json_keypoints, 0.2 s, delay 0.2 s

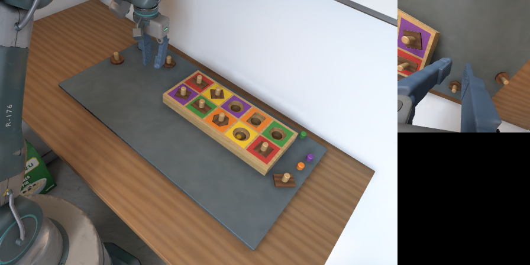R 599 71 101, 0 0 -100, 0 100 0, 26. Base. Camera 17 -361 659, 58 24 -78, 48 -88 9
{"arm": {"points": [599.2, 70.6, 220.5, 598.7, 47.7, 100.5, 598.6, 93.6, 100.6]}, "base": [0.0, 0.0, 0.000]}

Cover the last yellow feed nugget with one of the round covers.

{"arm": {"points": [617.1, 167.4, 219.3, 616.0, 145.0, 99.2, 616.5, 191.0, 99.4]}}
